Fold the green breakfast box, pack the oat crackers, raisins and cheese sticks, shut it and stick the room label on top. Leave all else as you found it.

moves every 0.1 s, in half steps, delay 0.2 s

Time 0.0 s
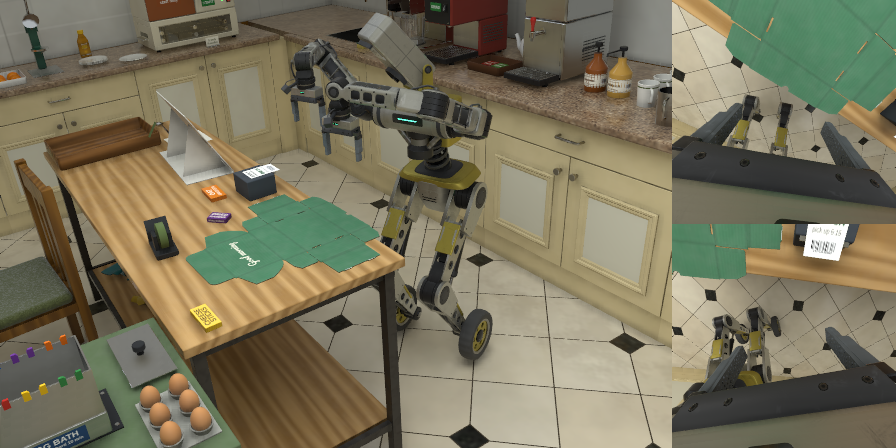C528 R460691804500600500421500561110e471646874 L490695729500600500421500561110e557651705

hold
B505500497
B518500489
B534499480
B546499473
L496502498 B547499473
B538499478
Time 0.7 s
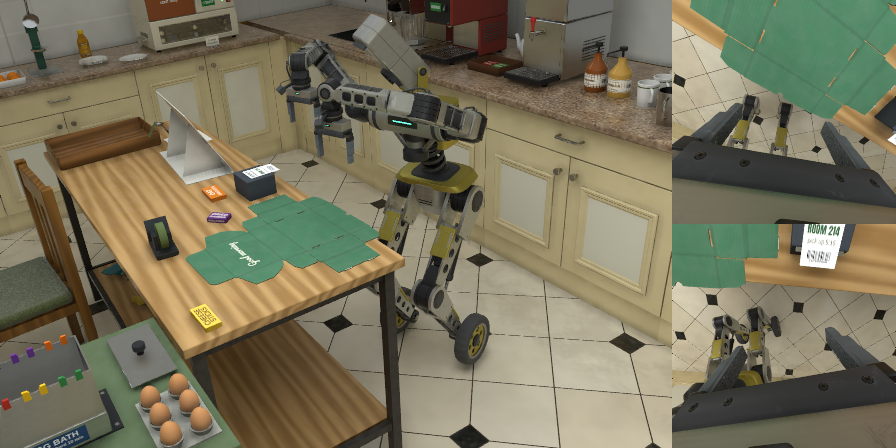C528 R451691798500600500425500566110e468646869 L476695722500600500424500566110e544651695

B522500487
L504498502
hold
hold
hold
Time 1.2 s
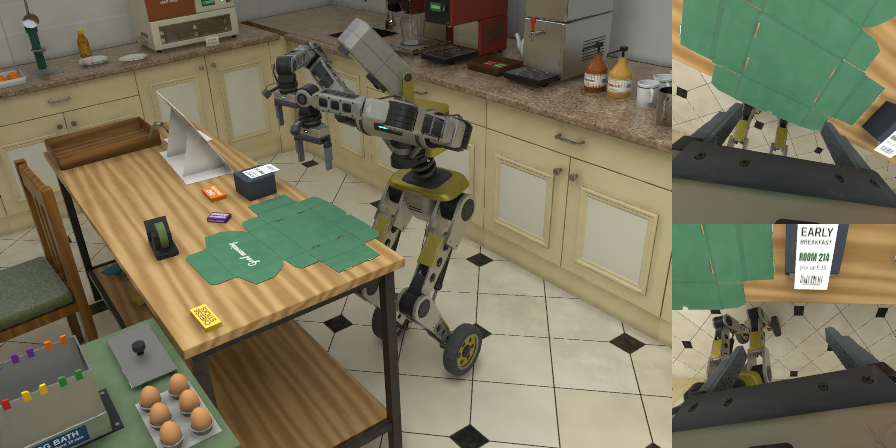C528 R447691796500600500427500568110e464646865 L469695718500600500427500568110e533651688

hold
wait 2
R498500499
R494502495497498501500
R489506490494496504500e499504502
R482508487490494506500e500506504
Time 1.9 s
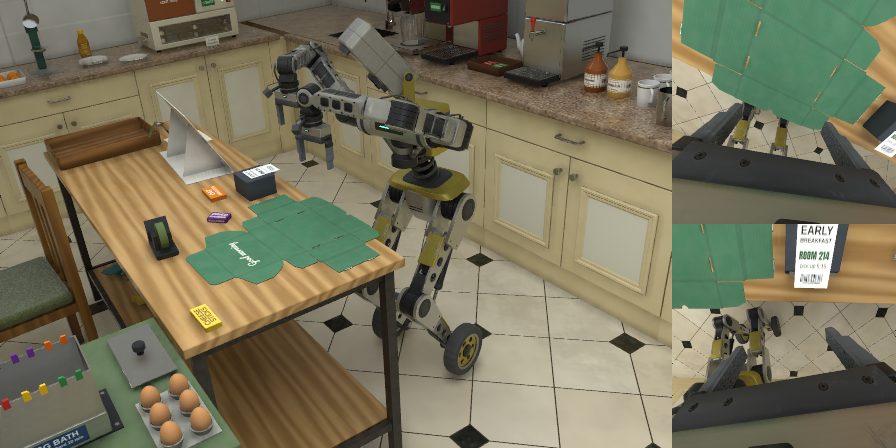C528 R446691795500600500427500568110e464646865 L469695718500600500427500568110e533651688

R476508482487492509500e499508506
R469510476484490510500e497512507
R463512471480486513500e497514507
R457512466479484516500e496516509
R454510462476482522500e496518509
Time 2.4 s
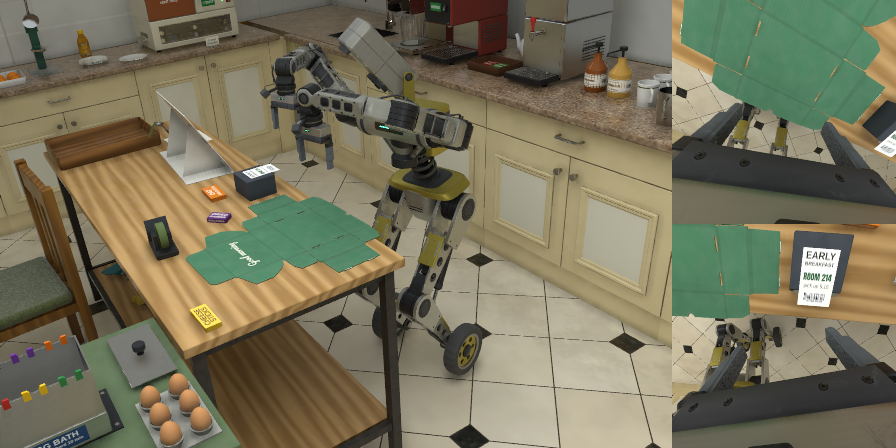C528 R439694790492599486421502561110e463649866 L469695718500600500427500568110e533651688

R448508460474480525500e496520509
R446506456473476529500e495524511
R442502454474472532500e491524509
R442498450474470536500e491526509
R443492448473468542500e491528509
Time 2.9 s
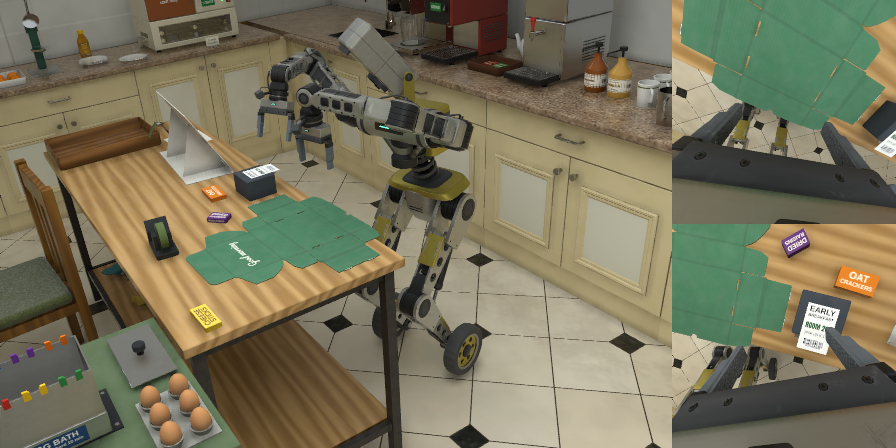C528 R426696780477590464411496546110e461654868 L469695718500600500427500568110e533651688

R448488446473464547500e491530509
R454478444472462553500e490530506
R461472443472460558500
R471462441473458565500
R484450441472458571500
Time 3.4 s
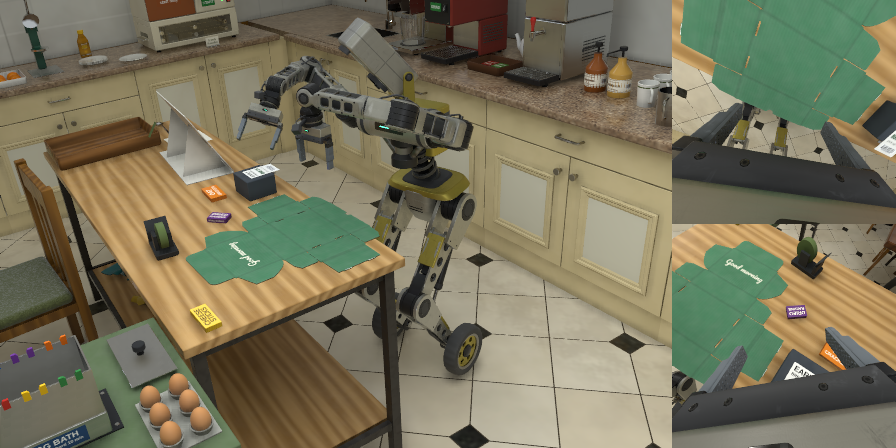C528 R411692765460561431410460518110e458663870 L469695718500600500427500568110e533651688

R502436441472456580500e484538501
R521424443471454588500e480544499
R543414448469454596500e478542494
R566408456466454602500
R590408466467454606500
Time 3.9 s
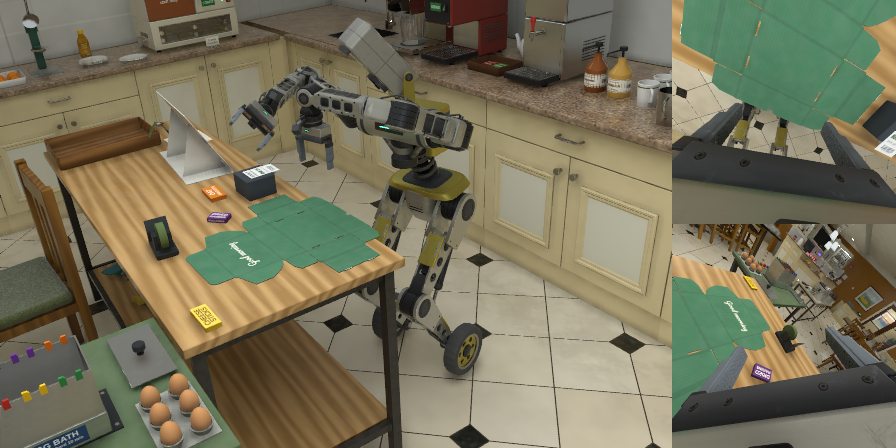C528 R413674749467510406459409505110e453672870 L469695718500600500427500568110e533651688

R606418478466458608500
R621434488466458608500
R632454497466458608500e467526475
R636478508466458608500e467522471
R634504516467458606500e469516472
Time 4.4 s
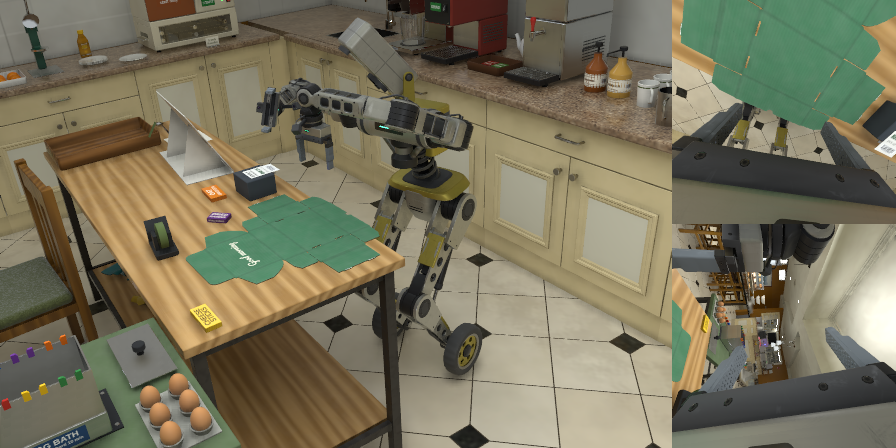C528 R443655744519472406546418534110e446682865 L469695718500600500427500568110e533651688

R625530522470458603500e471510468
R613552528471456601500e472506466
R596572531474454601500e472504466
R575588534477454598500e474496465 Le499498502
R550596535482456593500e478492467
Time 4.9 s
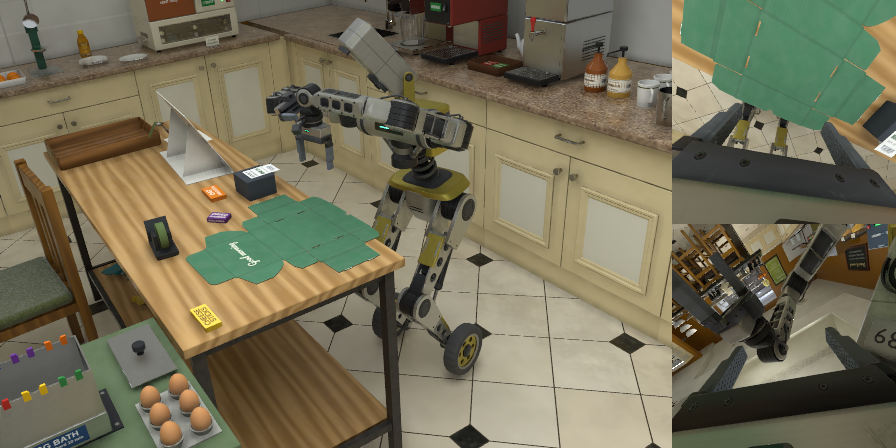C528 R475664750573496431569495573110e439684857 L469695718500600500427500568110e533651688

R529604536482454596500e480486468
R504602533488456590500e483480467
R483592530494458581500e483478470
R466584528498462577500e487474472
R452572526500464573500
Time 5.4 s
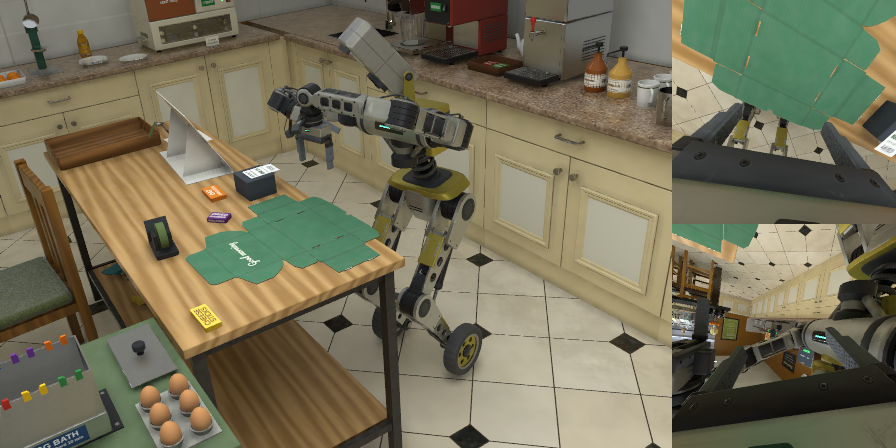C528 R480690758575553460516544588110e434680849 L469696718500600500427500568110e533651688

R443558526503468568500
R438546523506472561500e493478481
R437534521509476555500e495474482
R439524517509478551500e495478487
R441516516510482545500e497480488
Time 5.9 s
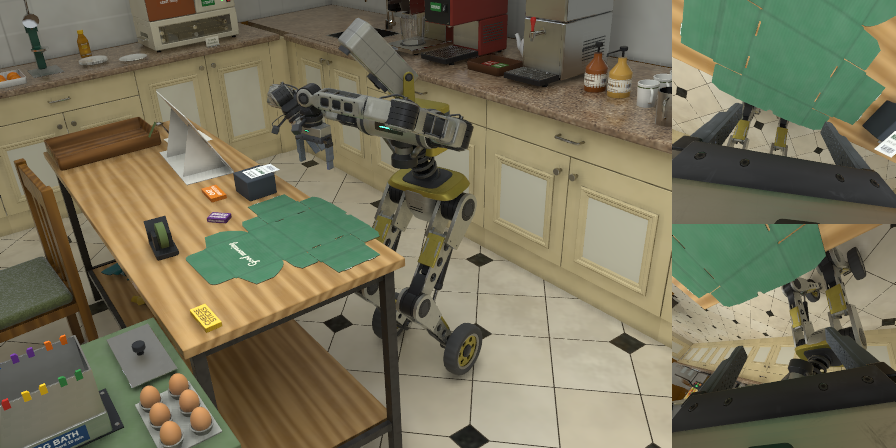C528 R467704765544587479469537588110e431675844 L469695718500600500427500568110e533651688

R447508514509486537500e500480491
R455502511507488532500
R464500509508490526500
R471498508506494520500
R480498506505496513500
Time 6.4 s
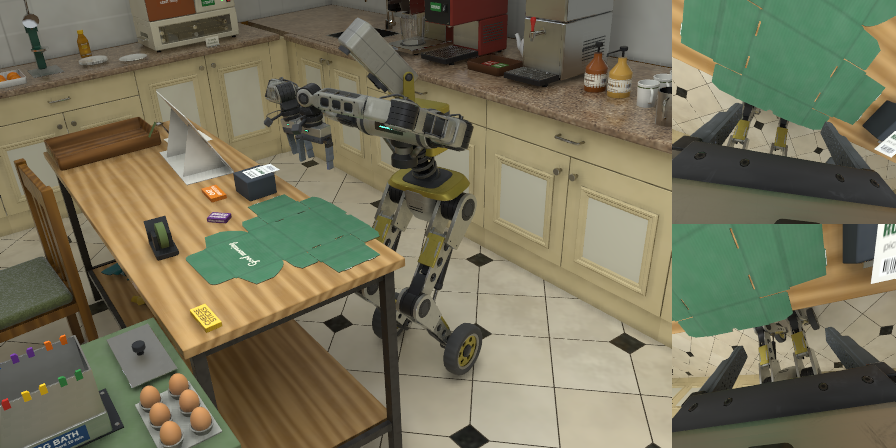C528 R452707769511599492446513583110e431670841 L469695718500600500427500568110e533651688

R489498504503498508500
hold
R500500500
hold
hold
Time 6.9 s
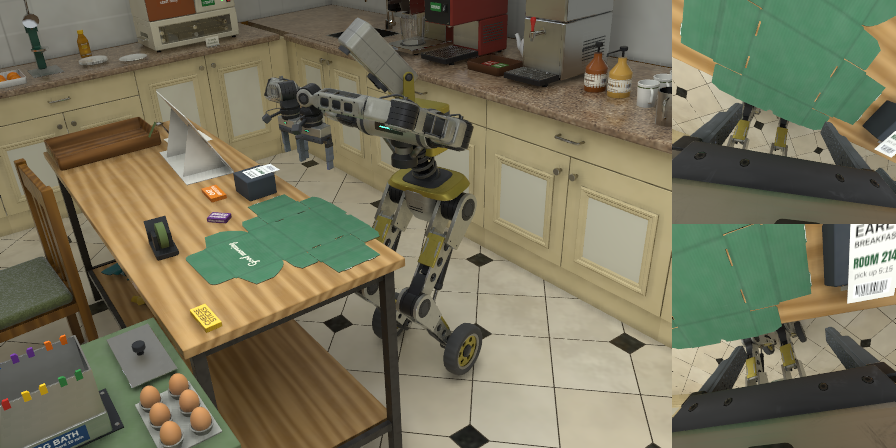C528 R449706770504600494444507582110e431670841 L469695718500600500427500568110e533651688

R508538488500500500460 L528532478502504501460
R518578477500500500460e492508485 L556562454504510502460
R523594471501500498461e489508477 L570578443504512502460
R520590472e487510472 L569576445503512504470
R520592472498500499500e484514468 L568576446503512504500
R519586474 L569576445504512502500
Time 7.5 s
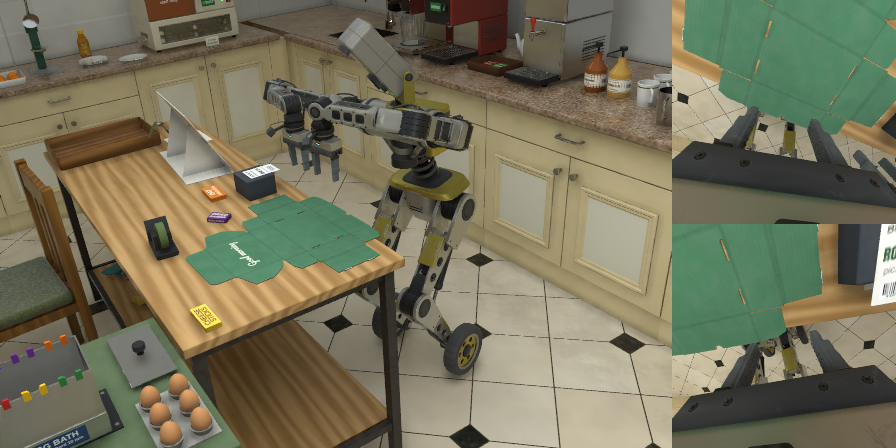C528 R453724764504600495444507582050e428671836 L482710708498600502432497574050e547658674

R512552484 L568574446502512501500
R505518494 L568574446502512501500
L565572447504512502500
L561568452504510502500
L539544470502506501500
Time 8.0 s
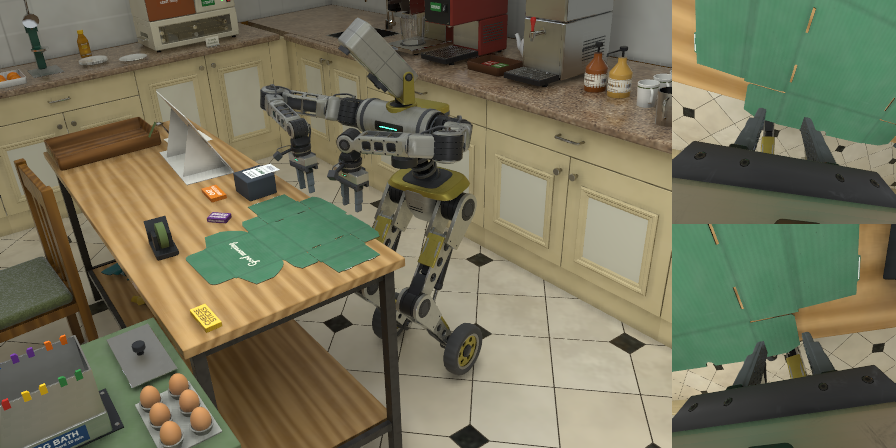C528 R456736761504600494444507582050e426674830 L499730693496600505441493581050e568671663

L517518488
R499500502 L504504497498502499500
hold
hold
hold
